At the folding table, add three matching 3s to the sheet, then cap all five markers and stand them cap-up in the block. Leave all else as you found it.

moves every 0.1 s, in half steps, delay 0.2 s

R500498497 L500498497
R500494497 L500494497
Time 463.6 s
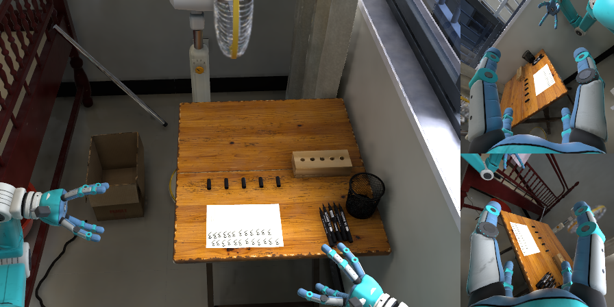C546 R544724380427508568568501573126t500427623i572500623m500572623r428500623e577791333 L424715415598521502503497400126t500573623i573500623m500427623r427500623e353773418

R500486497e504488481 L500486497e489486495
R500476497e503476468 L500476497e479476488
R498468496503500500500e502468467 L499466494503500500500e480468483
R500462497e500462470 L500462497e483462483
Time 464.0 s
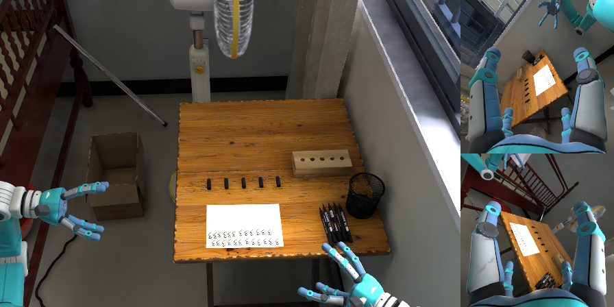C546 R544722379427508568568502573126t500427623i572500623m500572623r428500623e578789332 L424713414598521502503497400126t500573623i573500623m500427623r427500623e352771418

R500456497e503452472 L500454497e485454484
R500446497e508444476 L498446496e485446487
R501446498e507446480 L500446497e487446488
R501450498e505448484 L500450497e489450487
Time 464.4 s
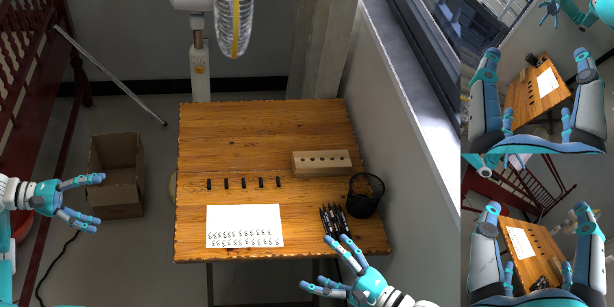C546 R544713379427507568568500573126t500427623i572500623m500572623r428500623e579780325 L424704414598521502503499400126t500573623i573500623m500427623r427500623e348762414

R500458497e499458484 L500458497e493458485
R498460499e498460486 L500460500e493460485
R500458500e499458487 L501456498e492458487
R501458498e498458489 L500458497e492458487
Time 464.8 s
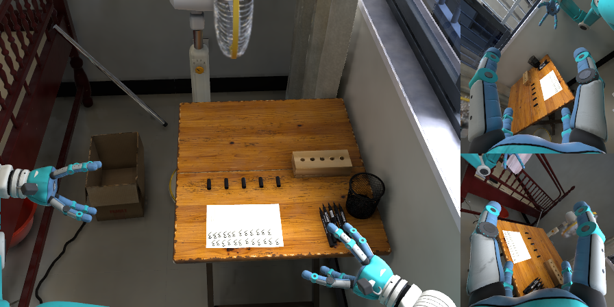C546 R544703379427507568568501573126t500427623i572500623m500572623r428500623e580769321 L424694414598521502503498400126t500573623i573500623m500427623r427500623e346751412

R501458498e498456489 L498458499e494458488
R498458499e498458489 L500458500e494458488
R498456499e500456490 L501456498e494458488
R501458498e498456489 L500456497e494458488
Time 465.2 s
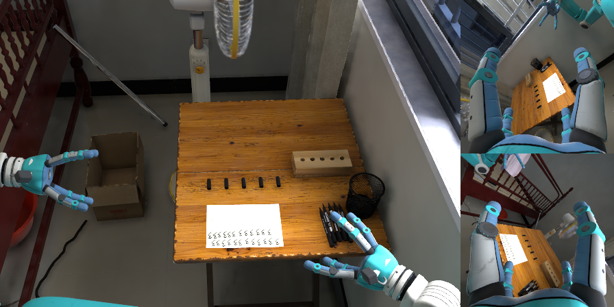C546 R544694379427507568568501573126t500427623i572500623m500572623r428500623e580759319 L424685414598521502503498400126t500573623i573500623m500427623r427500623e344741409

R501456498e501456488 L498456499e494456488
R498458499e500458490 L500458500e495460489
R498458499e500456490 L500458500e495458489
R501460498e499458492 L501458498e494458488
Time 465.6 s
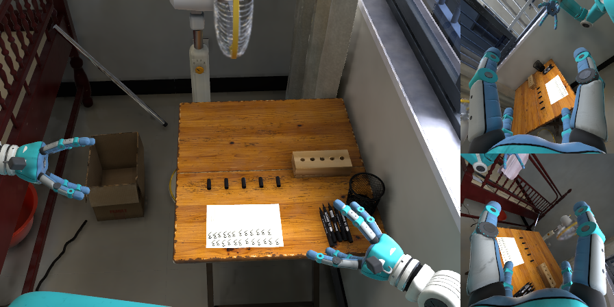C546 R544685379427507568568501573126t500427623i572500623m500572623r428500623e580749316 L424676414598521502503498400126t500573623i573500623m500427623r427500623e343732407

R501458498e499456492 L500458497e494458488
R500456500e500456490 L498458499e495458489
R500454500e501452491 L500456500e494454491
R500458500e501456491 L500458500e494456491
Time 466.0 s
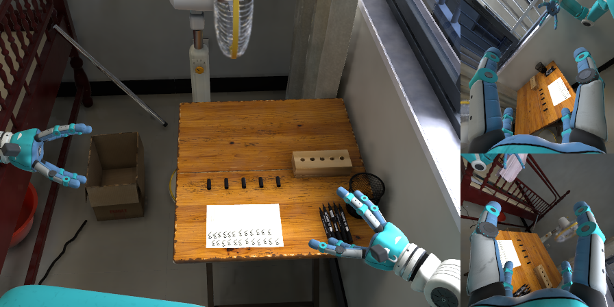C546 R544676379427507568568501573126t500427623i572500623m500572623r428500623e580740315 L424667414598521502503498400126t500573623i573500623m500427623r427500623e342722404

R500462500e499460492 L500460500e494460491
R498460499e499458492 L500460500e494458491
R500458497e499456492 L500458500e494456491
R501458498498500499500e501454491 L498456499e494456491
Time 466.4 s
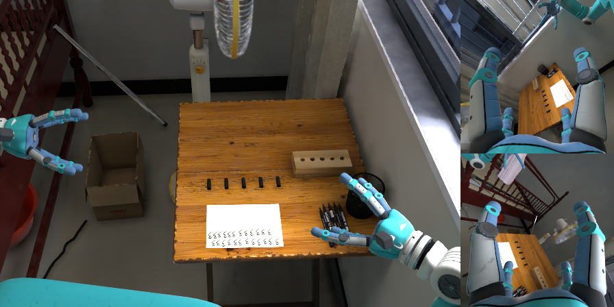C546 R544668379427507568568501573126t500427623i572500623m500572623r428500623e580730313 L424659414598521502503498400126t500573623i573500623m500427623r427500623e341712402

R500462500e500456490 L498460499e493458490
R500468500e497464488 L500468500e489464487
R500476500e497474488 L501478498e491472489
R500484500e498484489 L501486498e493482493
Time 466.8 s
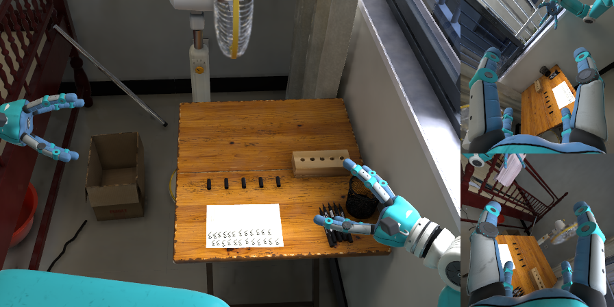C546 R544660379427508568568501574126t500427623i572500623m500572623r428500623e580720311 L424650414598521502503498400126t500573623i573500623m500427623r427500623e339703400

L500492500497500500500e492492497
hold
hold
L500496497
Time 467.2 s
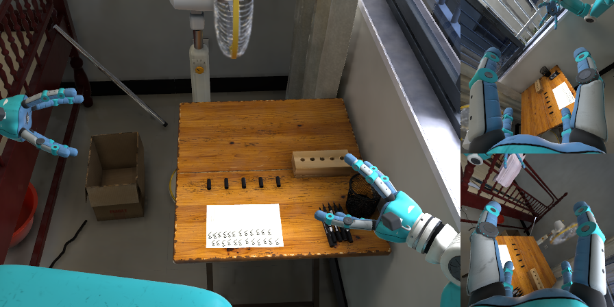C546 R544658380427508568568501574126t500427623i572500623m500572623r428500623e580716309 L424649415598521502503497400126t500573623i573500623m500427623r427500623e338699398

hold
R497500500 L500498497500502497500t500494500i494500500m500506500r506500500
R491506506499500502500 L500500497493508490500t500488500i488500500m500512500r512500500
R485514511 L500502497481514481500t500489500i489500500m500511500r511500500
R477524518500500503500 L500504497470522470500t500491500i489500500m500511500r511500500
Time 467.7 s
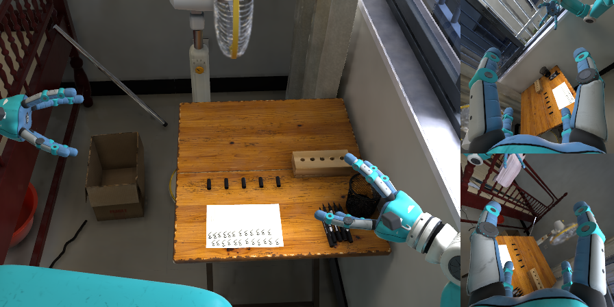C546 R544658380427508568568501573126t500427623i572500623m500572623r428500623e580716309 L424649414598521502502497400126t500571623i571500623m500429623r429500623e338699398

R471534523499500504500 L497504498464528461500t500494500i489500500m500511500r511500500
R466542530498500506500 L492504501460528453500t500495500i489500500m500511500r511500500
R464546533498500506500 L487500508456526448500t500495500i491500500m500509500r509500500
R465548534495502506500 L479496515454524447500t500494500i496500500m500504500r504500500
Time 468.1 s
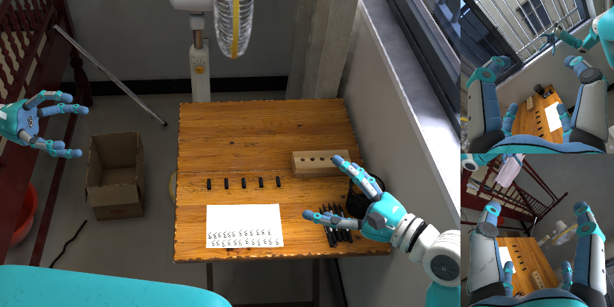C546 R539663384426506567568503574126t500427623i572500623m500572623r428500623e577720309 L424649414599498484484478404100t500558624i556500624m500444624r444500624e345712396

R470548535494502508500 L475492521456520448500t500492500i497500500m500503500r503500500
R471550536494502508500 L469490529453516449500t500499500i493500499m500507499r507500499
R471550536493504507500 L465490539452512448500t500504500i500500499m500500499r500500499
R470550535489504505500 L462490546450510446500t500500499i499500500m500501500r501500500
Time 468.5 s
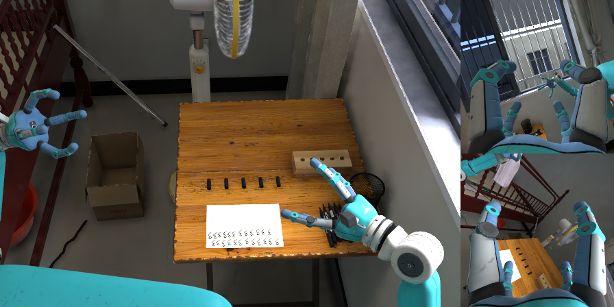C546 R532674392427504568568509573126t500427623i572500623m500572623r428500623e572727310 L419648417585454476456459420085t500550624i548500623m500452623r452500623e359729387

R470550535488504503500 L458492554449508448500t500488499i487500499m500513499r513500499
R470550535489504502500 L460494562448506450500t500495499i501500500m500499500r499500500
R467548533488504499500 L459498567446504451500t500499500
R465548531487504498500e487512515 L463504572445502453500
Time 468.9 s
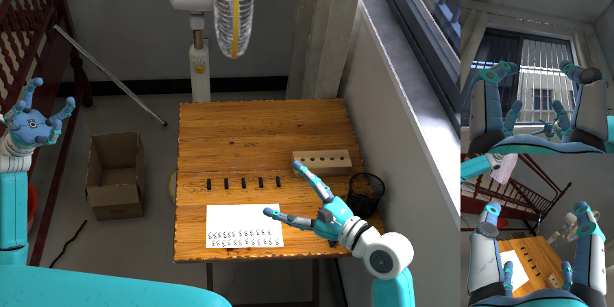C546 R525686400428506569569517570126t500427623i572500623m500572623r428500623e567731310 L410646427558419496433455441077t500548623i543500623m500457623r457500623e374739378

R465548531485504497500 L465512576443500456500
R464548533484504495500 L470522579441496459500
R462546532485504494500 L475532578438494463500
R462546532483504493500 L485546575435492467500
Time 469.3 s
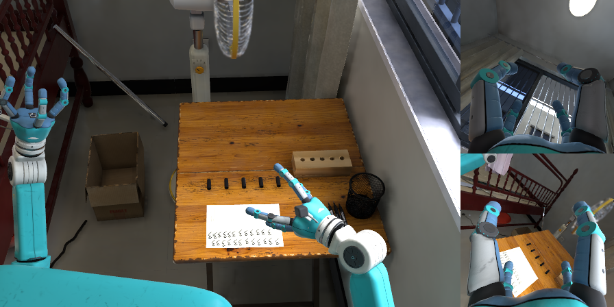C546 R517697407430514570571523566126t500427623i572500623m500572623r428500623e565734314 L401647445527409532417461461079t500546623i546500623m500454623r454500623e386741372

R462546532482506494500 L493562567433488473500
R460544531482508494500 L507584552430488484500
R460544531480508493500 L519602536429492493500e464510491
R458542531479508492500 L529612518429498506500e464510489
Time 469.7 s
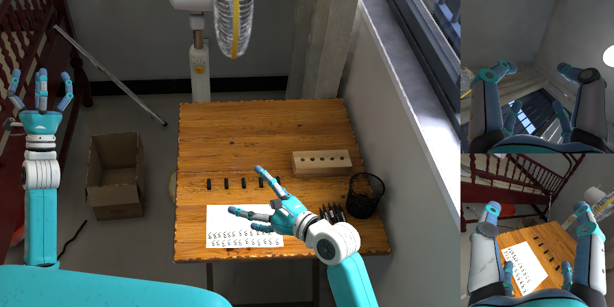C546 R509708415434526570575528560126t500427623i572500623m500572623r428500623e563734320 L398658462503432573410466472080t500547623i547500623m500453623r453500623e388742370

R456542530479512492500 L539618501432506515500e457510488
R454540529480514493500 L539618484436514523500e444510489
R453538528480516493500 L538616471442522529500e435508490
R450538528480518493500 L538612458447532533500e428504490
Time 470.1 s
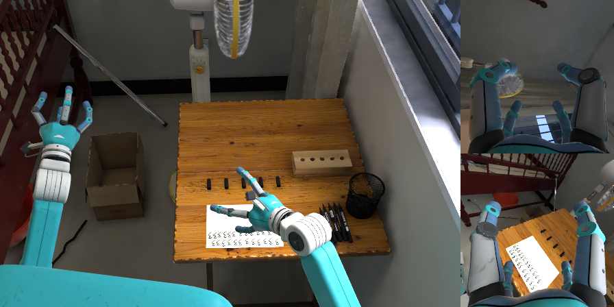C546 R500719422440540569580532550126t500427623i572500623m500572623r428500623e558736330 L404684467502478597412453491080t500547623i547500623m500453623r453500623e380745367

R447538526480520493500 L536608444451538534500
R446534520481524491500 L531600433457544535500
R447532516481526491500 L526596423460550535500
R450526511484526491500 L522590412464554533500e415482488
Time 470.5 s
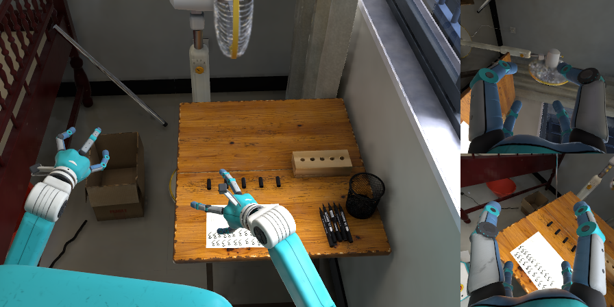C546 R489728428452553570588535534126t500427623i572500623m500572623r428500623e547739340 L412711458524521595428438532080t500547623i547500623m500453623r453500623e365746364

R455520507487524493500 L517580406466556530500e423480484
R463514503492520494500 L510568404470554525500e429476486
R471510499495516496500 L503556411475550521500e437476489
R478506499497512498500 L503542428481540516500
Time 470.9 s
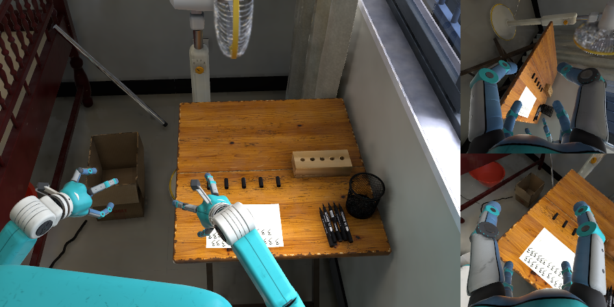C546 R479735431469564570594532512126t500427623i572500623m500572623r428500623e533741347 L417733438547554570465439571080t500547623i547500623m500453623r453500623e346742361

R486502499497508498500 L502524452487526508500
R493500500 L499510477492512504500
hold
R500498497
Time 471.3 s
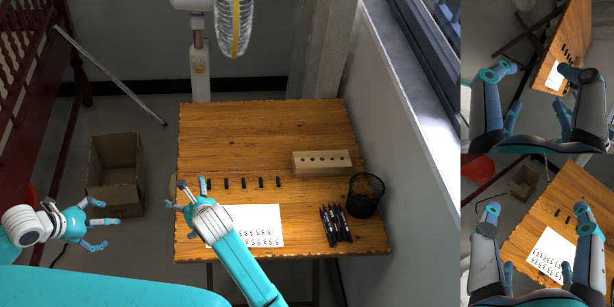C546 R474737431477567571595530502126t500427623i572500623m500572623r428500623e526742349 L418743422557569545495448585080t500547623i547500623m500453623r453500623e336738359

hold
hold
hold
R501496498 L501494498
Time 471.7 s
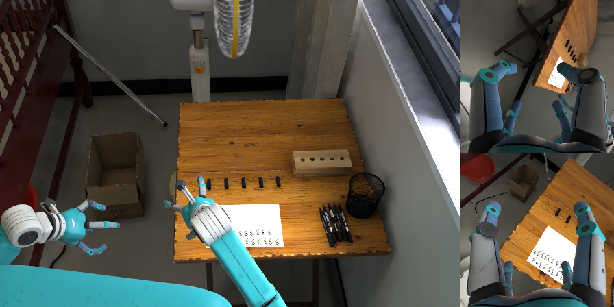C546 R474737431478567570595530502126t500427623i572500623m500572623r428500623e526742349 L418744421557570543497449586080t500547623i547500623m500453623r453500623e335738360

hold
hold
hold
B500500493
B500500477
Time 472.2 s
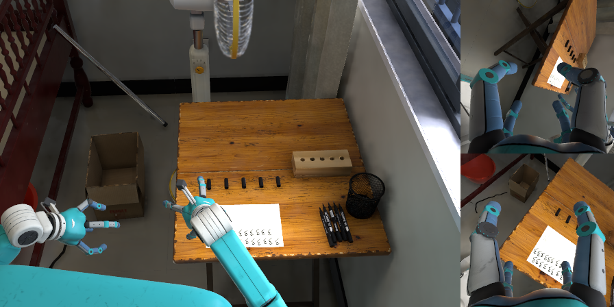C546 R474737431478567570595530502126t500427623i572500623m500572623r428500623e526742349 L418743421557570543497449586080t500547623i547500623m500453623r453500623e335738360

L501496498 B500500459
R501496498500502500500 L503496500 B500499450
B500497450
B500496459
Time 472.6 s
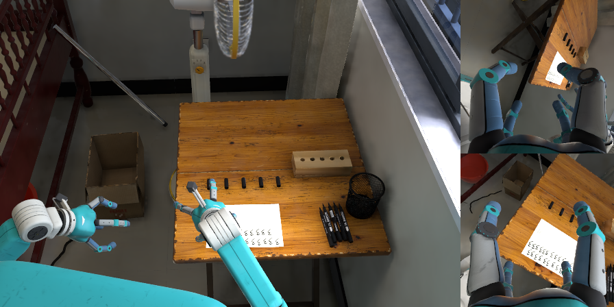C546 R482737428483567572595530494126t500427623i572500623m500572623r428500623e527742344 L426743422560570539504449586080t500547623i547500623m500453623r453500623e338738366

B500494478
B504493488
L497498498 B514492481
B526492471
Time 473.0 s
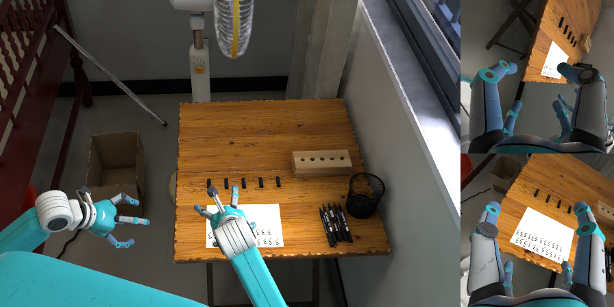C546 R493737424491567573594530484126t500427623i572500623m500572623r428500623e529742335 L436743424563570532512450585080t500547623i547500623m500453623r453500623e344738378

L505500504 B537493468
B545493461
L502498501 B550492455
B551492453
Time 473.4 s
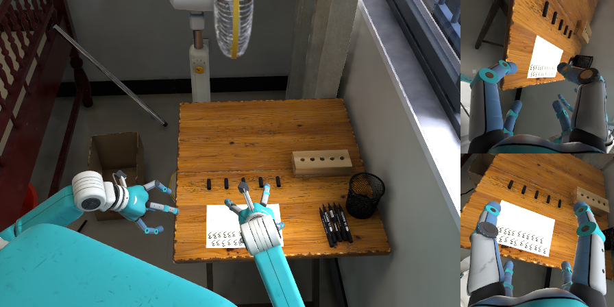C546 R514736427502567574591530470126t500427623i572500623m500572623r428500623e535742333 L458743435568570523525449583080t500547623i547500623m500453623r453500623e357738400

B549491457
B543490468
B534489482
L496496499 B522488498
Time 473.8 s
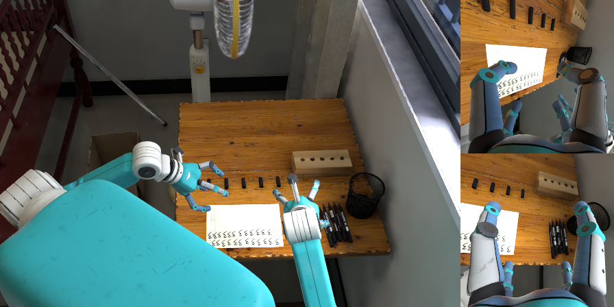C546 R543737430516568572583530453126t500427623i572500623m500572623r428500623e545742334 L489743449571570509540449576080t500547623i547500623m500453623r453500623e384738434

R494494498
L495494496501500498500
R497496498
hold
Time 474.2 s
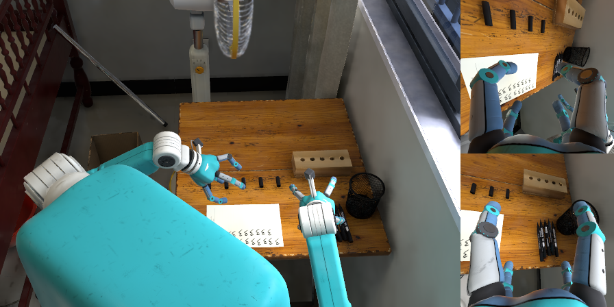C546 R549737434518567572582530451126t500427623i572500623m500572623r428500623e550742336 L496743454571570507542450575080t500547623i547500623m500453623r453500623e395737446

hold
hold
hold
hold
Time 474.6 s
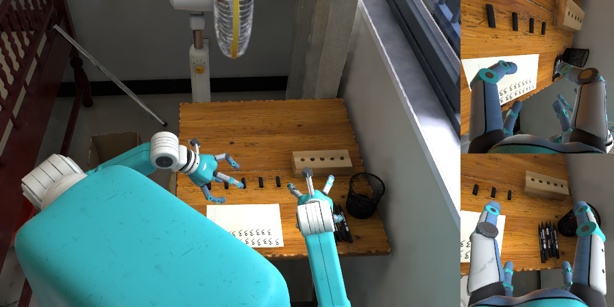C546 R549737434518567572582530451126t500427623i572500623m500572623r428500623e551742338 L496743455571570508542449575080t500547623i547500623m500453623r453500623e394737445

R524518500501500508500t500505500i495500500m500495500r505500500 L490518480500490500500 B500500500
R550538499500500517500t500507502i489500503m500489503r511500503 L481538459499484502500
R560546499479500519500t500502500i498500500m500498500r502500500 L476550445499500502500
R558544502457500518500t500506501i491500502m500491502r509500502 L476556445500520503500
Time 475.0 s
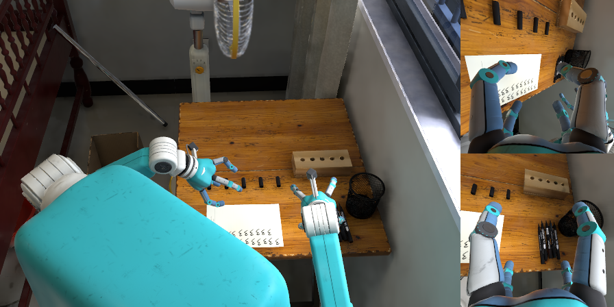C546 R552740434515568572581533451125t500430624i569500624m500569624r431500624e551742336 L494746452570570511538450577080t500547623i547500623m500453623r453500623e393739442

R547532507445500514500t500515503i477500503m500477503r523500503 L479544458502528501500e457490488
R534522505439500513500t500501500i499500500m500499500r501500500 L486526472500528500500e470486503
R526516504437500509500t500494498i510500497m500510497r490500497 L493512485500518500500
R522514504441500507500i514500496m500514496r486500496
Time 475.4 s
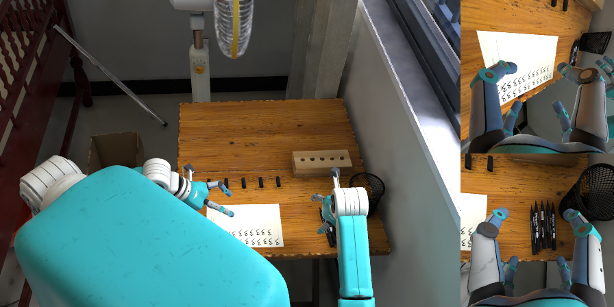C546 R564750435505589545577525442099t500441626i554500627m500554627r446500627e558736343 L490756441570571502549450571080t500547623i547500623m500453623r453500623e384740435

R519510501449500505500
R514508501462500505500
R507504500479500502500
hold
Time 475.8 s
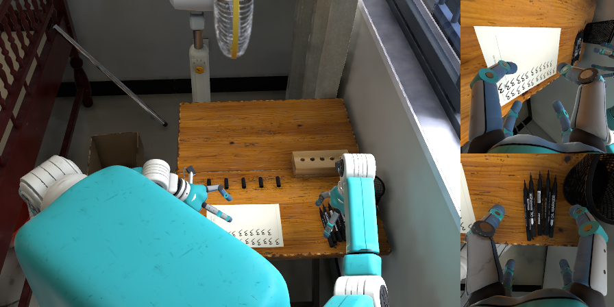C546 R568753435500600505577503436120t500433624i567500623m500567623r433500623e561721361 L489758440570571498553450569080t500547623i547500623m500453623r453500623e382739436

hold
hold
R501524491t500499500i501500500m500501500r499500500
R500548483
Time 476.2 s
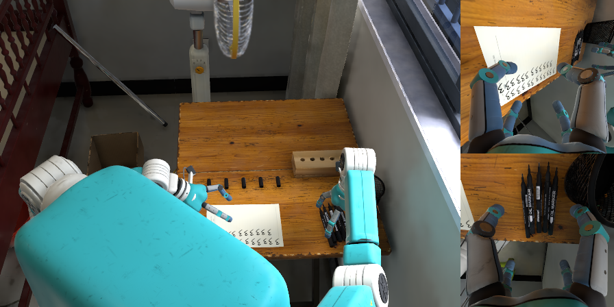C546 R569754435500600499577500436121t500433623i567500623m500567623r433500623e560717365 L489758440570571498553450569080t500547623i547500623m500453623r453500623e382739436

R501556481
R501552486e500520480
R500546490
R498536496
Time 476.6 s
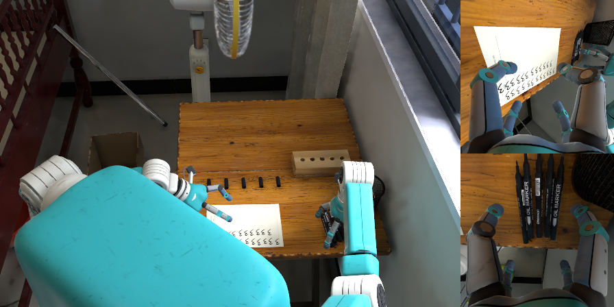C546 R569764432500600500577500436123t500431623i568500623m500568623r432500623e560721361 L489758440570571498553450569080t500547623i547500623m500453623r453500623e382739436

R487518498
R477504498
R472498497
R472496497
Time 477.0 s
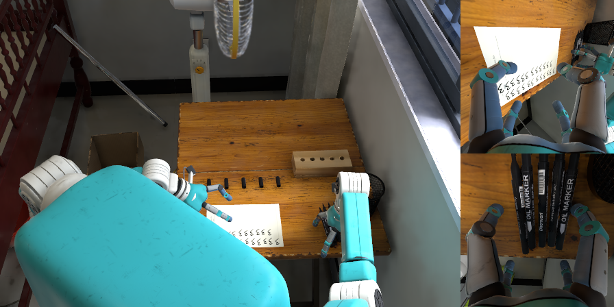C546 R567771431500600500577500436123t500431623i568500623m500568623r432500623e559724359 L489758440570571498553450569080t500547623i547500623m500453623r453500623e382738436

R472496497
R472498497
R474498496
R474498496
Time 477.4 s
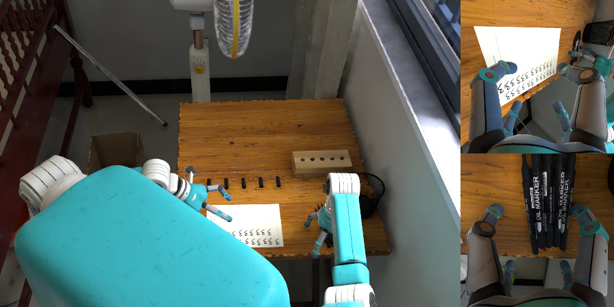C546 R561771430500600500576500436123t500431623i568500623m500568623r432500623e556726359 L489758440570571498553450569080t500547623i547500623m500453623r453500623e382738436

R472498497
R474494498t500505500i495500500m500495500r505500500
R484482498t500513500i488500500m500488500r512500500
R496472499i488500500m500488500r512500500
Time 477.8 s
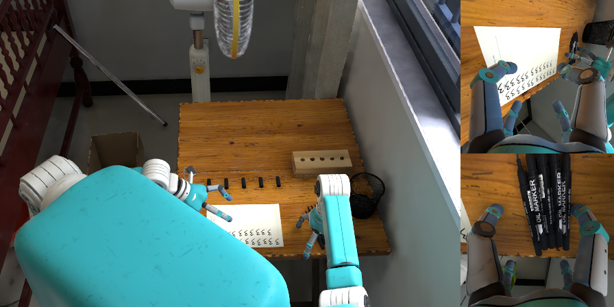C546 R556771430500600500577500436123t500432623i568500623m500568623r432500623e554728358 L489758440570571498553450569080t500547623i547500623m500453623r453500623e382738436

R500476500t500508500i488500500m500488500r512500500
R500486500t500505500i488500500m500488500r512500500
R500490500t500504500i488500500m500488500r512500500
R499490502t500505500i488500500m500488500r512500500
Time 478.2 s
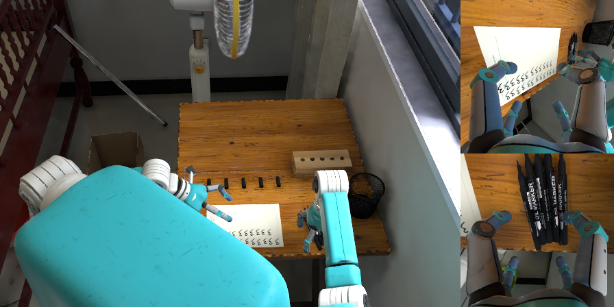C546 R555767430500600500576500435096t500445623i554500623m500554623r446500623e553728359 L489758440570571498553450569080t500547623i547500623m500453623r453500623e382738436

R497490500t500507500i488500500m500488500r512500500
R497490500t500508500i488500500m500488500r512500500
R497490500t500509500i488500500m500488500r512500500
R499492502t500509500i488500500m500488500r512500500
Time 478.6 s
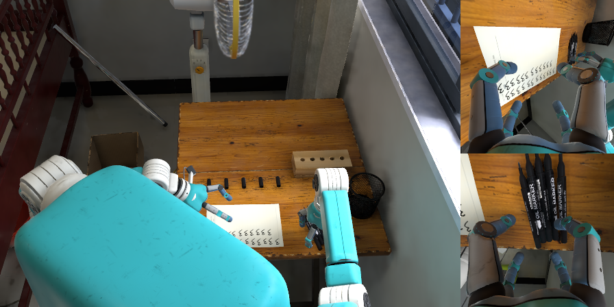C546 R554765430500600500576500436074t500452624i539500623m500539623r461500623e553727359 L489758440570571498553450569080t500547623i547500623m500453623r453500623e382738436

R499492502t500512500i488500500m500488500r512500500
R497492500t500512500i495500500m500495500r505500500
R496490502500498500500t500513500i494500500m500495500r505500500
R498490503t500506499i497500499m500497499r503500499
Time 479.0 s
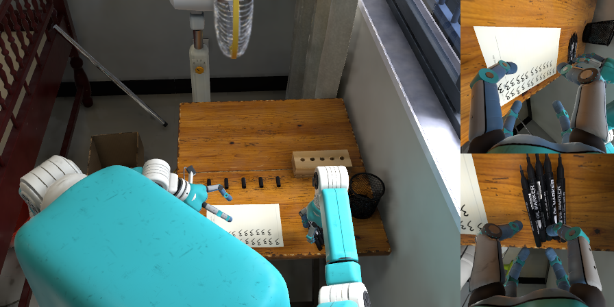C546 R554764430500600500576500436048t500465624i526500623m500526623r474500623e554727360 L489758440570571498553450569080t500547623i547500623m500453623r453500623e382738436

R496490505t500507497i486500495m500486495r514500495
R493488507t500504500i499500500m500498500r502500500
R490486510t500505499i494500498m500495498r505500498
R492486511t500512495i486500493m500486493r514500493
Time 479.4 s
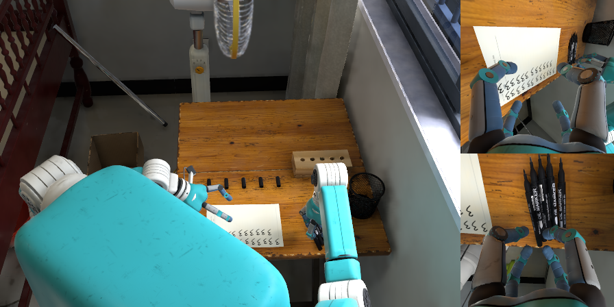C546 R553762431500600500577500436029t500475622i517500621m500518621r482500621e553726361 L489758440570571498553450569080t500547623i547500623m500453623r453500623e382738436

R491486513t500501500i501500500m500501500r499500500
R491486513t500497502i508500503m500508503r492500503
R489486515i511500505m500511505r489500505
R491488513500498500500
